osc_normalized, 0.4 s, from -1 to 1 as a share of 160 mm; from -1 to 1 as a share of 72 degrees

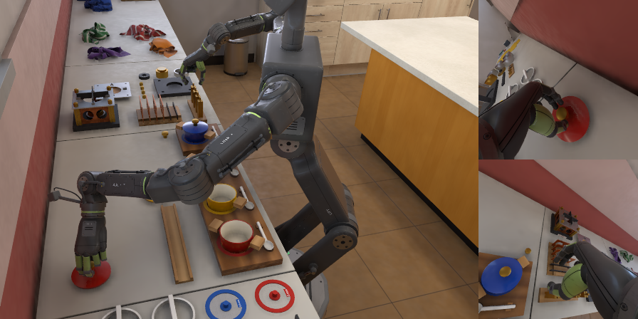R 384 -332 229, -1 0 -100, 100 0 -1, 42, tips 15 18 124, 23 75 125, 6 76 125, -10 40 66, -22 39 60. L 510 490 45, 0 0 -100, 16 -99 0, 30, tips 15 -24 125, 24 -70 125, 6 -68 126, -10 -40 66, -22 -39 59. Base. Camera 70 1233 936, 6 -83 -56, -99 -10 4

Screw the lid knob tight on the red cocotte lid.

[0.002, 0.001, 0.000, 0.000, 0.000, 0.000, 0.12, 0.000, 0.000, 0.000, 0.000, 0.000, 0.000, 0.000, 0.000, 0.000, 0.000, 0.000, 0.000, 0.000, 0.000, 0.000, 0.025, -0.015, 0.011, 0.000, 0.000, 0.000, 0.86, 0.003, -0.051, -0.018, -0.004, 0.024, -0.011, 0.000, 0.019, -0.010, 0.000, 0.000, -0.013, 0.005, 0.000, -0.007, 0.000, 0.000, 0.000]
